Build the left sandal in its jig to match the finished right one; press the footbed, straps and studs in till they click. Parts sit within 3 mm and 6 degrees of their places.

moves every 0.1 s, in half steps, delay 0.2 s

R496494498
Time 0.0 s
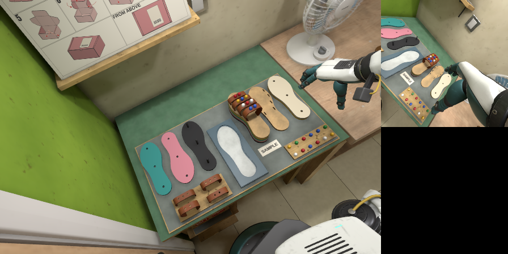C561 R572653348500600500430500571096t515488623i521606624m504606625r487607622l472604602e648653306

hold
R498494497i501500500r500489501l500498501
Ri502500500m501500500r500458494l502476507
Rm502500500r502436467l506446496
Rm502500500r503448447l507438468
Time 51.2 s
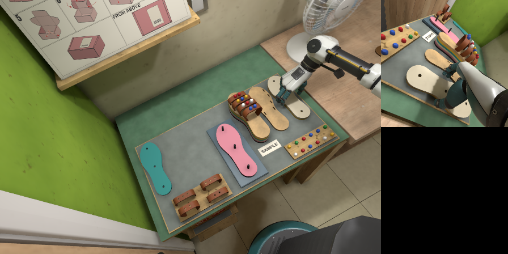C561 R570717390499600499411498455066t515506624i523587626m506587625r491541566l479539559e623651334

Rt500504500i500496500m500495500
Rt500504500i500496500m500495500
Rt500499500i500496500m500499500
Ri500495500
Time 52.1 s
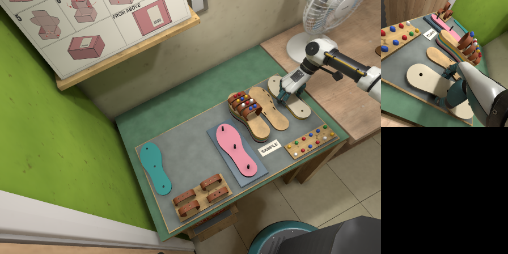C561 R570719390499600499411499454056t515509624i523579626m506582626r491541566l479539559e622652333

Ri500494499m500494499
Rt501514499i499492499m500492499r499500497l501500497
Rr499500497l501501498
Rl501501498
Rr500500497l500500498
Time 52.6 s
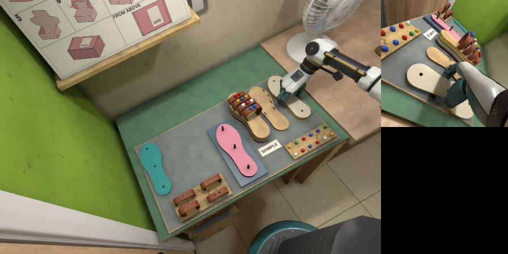C561 R570719390499600499411499455054t515511624i524579625m507581625r490540562l479539556e622652333

hold
Rr500501497l500500498
R501488497
R501478497t500512499i500494500m500494499r500501498l500501498
R501468497t500511499r500501498
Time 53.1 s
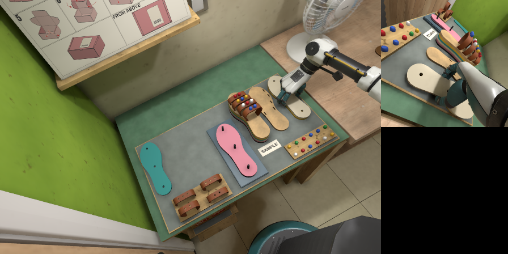C561 R570719390499600499411499454054t515511624i523579625m507581625r490541559l479540553e622652334

R498464494m500495499l500501499
R494452492t501510500r500501499l500501499
R489432488i499495499r500501499
R487412484
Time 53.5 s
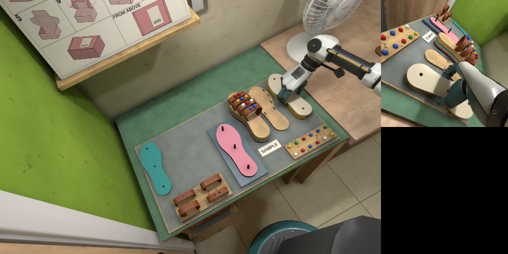C561 R570713390499600499411499454054t515511624i524579626m507581625r490542557l478541551e626648335

R484396479
R476392471
R463396459t500510499i500495500
R449418445
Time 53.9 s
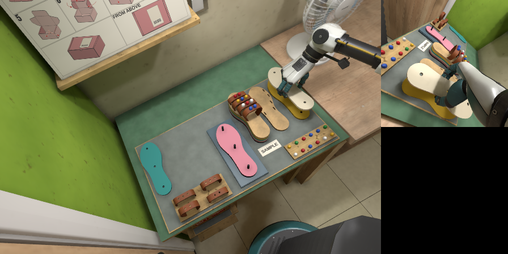C561 R567696387499600499411499454054t515511625i523578625m507580625r490543556l478542551e635633338

R435448431501500502500
R422474419
R417490416
R416496417
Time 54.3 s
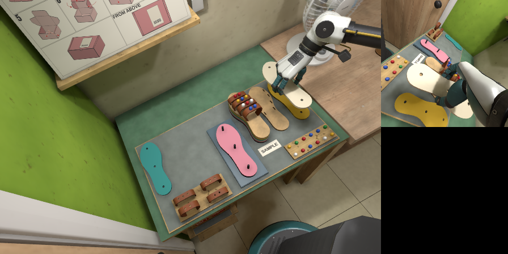C561 R556682375499600500411499454054t515511624i524578626m507581625r490543556l478542551e637623339

R416498417501500502500
R416496417
R416496417
R416496417501500502500
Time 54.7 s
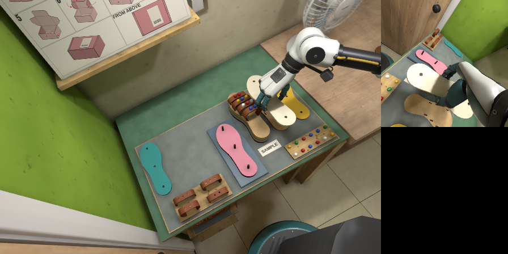C561 R540681359499600500411499454054t515510624i524578626m507581625r490543556l478542551e628645335

R415498415
R422510422503500501500
R432530430
R449552445
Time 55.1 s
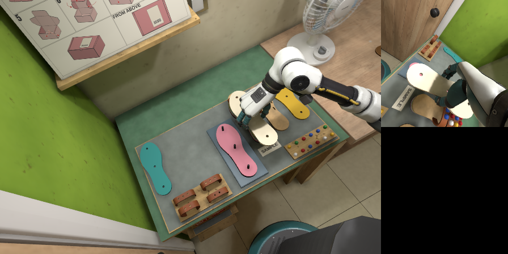C561 R523681343498600501411498454054t515511624i524578626m507581625r490543556l478542551e607668323

R467570464
R484576479
R492568488
R497546492
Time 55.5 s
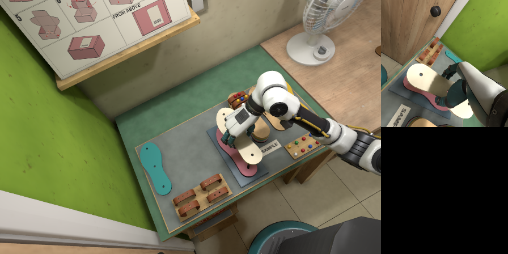C561 R513693333498600501411499454054t515511624i524578626m507581625r490543556l478542551e596679309

hold
hold
R499496498
hold
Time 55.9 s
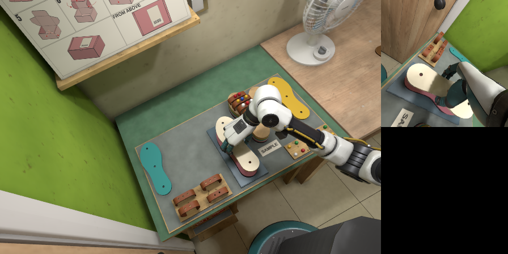C561 R513701333498600501411499454054t515511624i524578626m507581625r490543556l478542551e596682306

hold
R501496497
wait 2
R499504496503500501500
R499512496507500503500
R498516494509500503500t502510499
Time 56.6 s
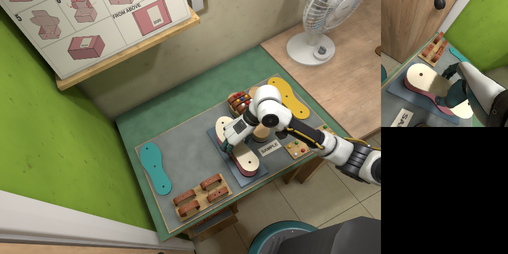C561 R512702333498600502411499454054t515511624i524578626m507581625r490543556l478542551e596682305

R498512494509500503500
R499510496
R501506497
R502504499501502502500
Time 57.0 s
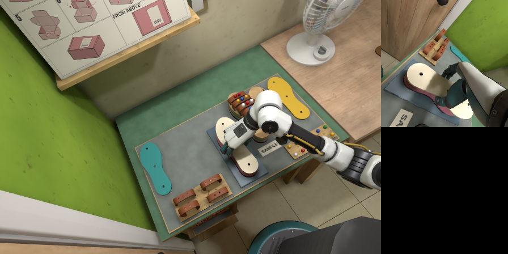C561 R512705332496600507411499454054t516511624i524579626m507580625r490543556l478542551e597684302

R500500500
Rt499510499
R496498498
R497498495
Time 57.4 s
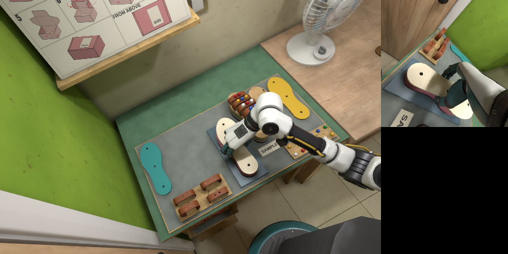C561 R512706333495600508411499455054t516511624i524579626m507580625r490543556l478542551e597684302

R497498492
R503496493
R505498497
hold
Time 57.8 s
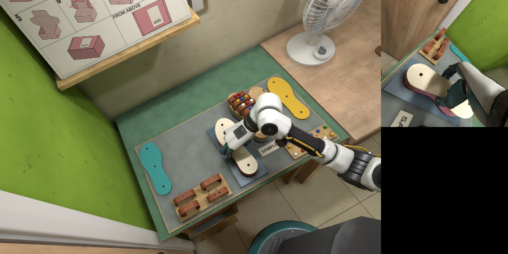C561 R512706332495600508411499455054t515511624i524578626m507581625r490543556l478542551e597684301

R503500501499500498500
R500500500498500497500
R497500499496500498500
R496500498496498498500
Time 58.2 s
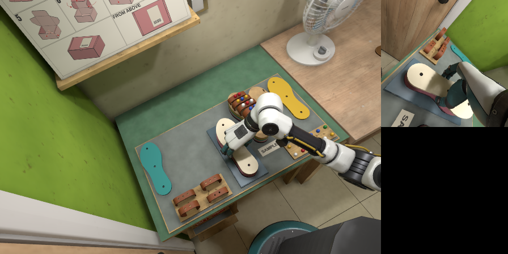C561 R512707332496600507411499455054t515511624i524579626m507581625r490543556l478542551e597684301

R496500498496498498500
R499500498496500498500
R502500499496502498500
hold
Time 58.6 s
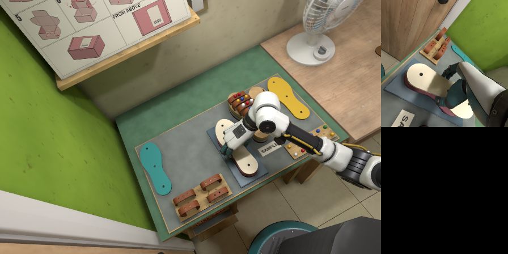C561 R512707332497600504411499455054t515511624i524578626m507581625r490543556l478542551e596684302

R499498498497500499500
Rt502510500m499495499
hold
hold
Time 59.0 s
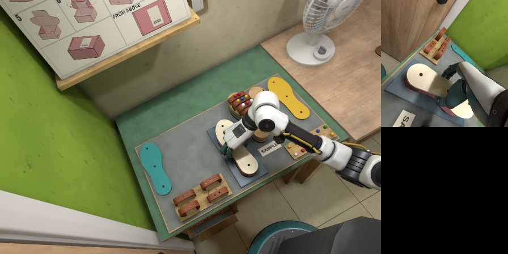C561 R512708332498600502411499455054t515511624i524578626m507581625r490543556l478542551e596683303

R501510497t501514499i499493499m500493499
R501524497t501516499
R501530497t501517498i499492499m500492498
R501526497t501512499i500494499m500494499
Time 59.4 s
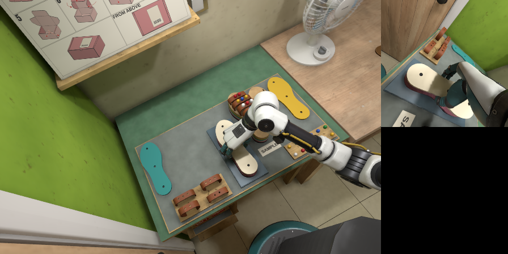C561 R512710332498600502411499455054t515511624i523578626m506580625r490543556l478542551e596684302

R501514497t500504500i500498500m500498500
Rt500499500i500501500m500501500
R501496497500500500500t500497500i500503500m500503500
Rt500495500i500505500m500505500
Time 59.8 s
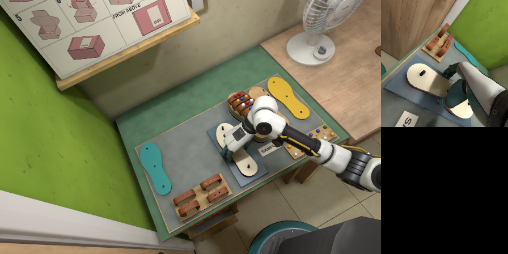C561 R512714332498600502411499455055t515510625i524579626m507581626r490543556l478542551e596684301

Rt500492500i500511500m500509500r500500503l500499504
Rt500496500i500509500m500506500r500499504l500499503
Ri500505500r500498507l501498506
Rr500499504l500499503
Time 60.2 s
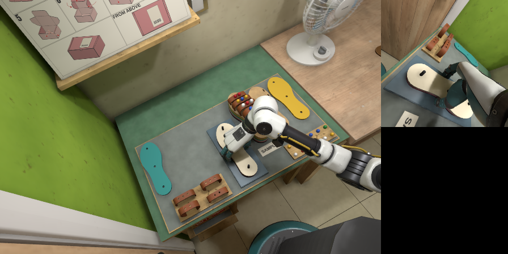C561 R512714332498600501411499455071t515503625i524589626m507589626r490542558l478541553e596684301

Rr500500504l500500503
R499494498r500500502l500500502
R499476498r500500502
R499456498r500500502
